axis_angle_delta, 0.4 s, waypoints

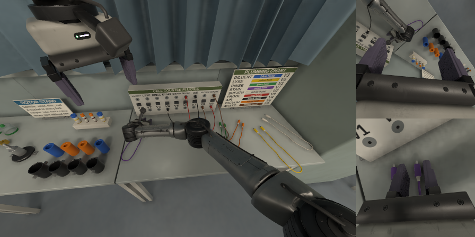R 716 -221 43, 49 -71 -50, -82 -57 0, 27. L 471 -77 477, 0 0 -100, 0 100 0, 94. Base. Camera 220 -51 606, 51 -44 -74, -65 -76 0

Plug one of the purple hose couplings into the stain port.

right position: 0.7 -1.0 -2.1; rotation: 0.25 -0.26 0.93 0.2
left position: 0.0 0.0 0.0
base: 0.0 0.0 0.0
